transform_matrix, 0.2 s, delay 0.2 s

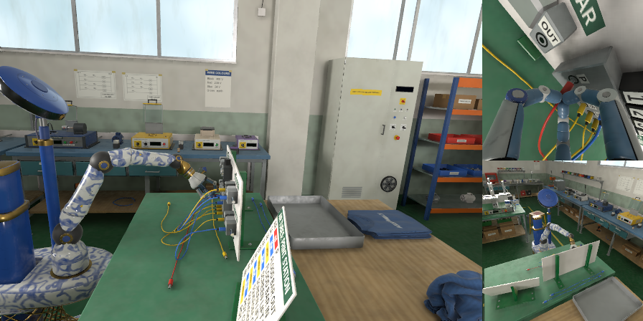R 684 163 114, 73 -9 -67, 22 -90 37, 3, tips 0 -10 132, 7 4 130, -8 6 132. Base. Camera 627 -1219 647, 13 96 -24, 99 -12 4
matrix: 0.643 0.225 0.732 0.684 0.420 -0.903 -0.092 0.163 0.640 0.367 -0.675 0.114; gripper: 0.003; thumb: 0.000 -0.010 0.132; index: 0.007 0.004 0.130; middle: -0.008 0.006 0.132
base: 0.000 0.000 0.000

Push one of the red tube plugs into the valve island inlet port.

matrix: 0.641 0.225 0.734 0.687 0.421 -0.902 -0.092 0.164 0.642 0.367 -0.673 0.114; gripper: 0.000; thumb: 0.000 -0.008 0.130; index: 0.008 0.005 0.131; middle: -0.005 0.003 0.130
